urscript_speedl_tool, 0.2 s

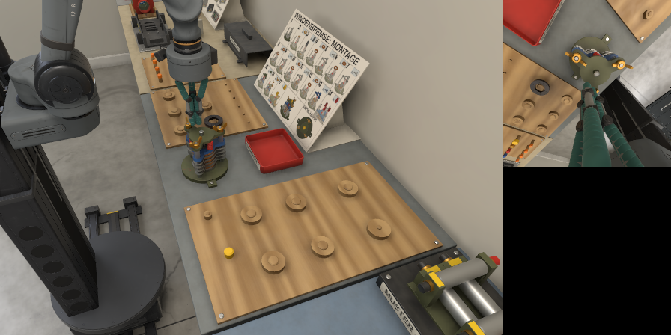R -141 556 783, -1 100 1, 21 1 -98, 2. Base. Camera 1549, 1 68 73, 100 -1 0

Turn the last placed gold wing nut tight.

speedl(in_tool([-0.105, 0.031, -0.001, 0.01, 0.01, -0.53]), a=5)
rq_move(255)
set_base([0.000, 0.000, 0.00])
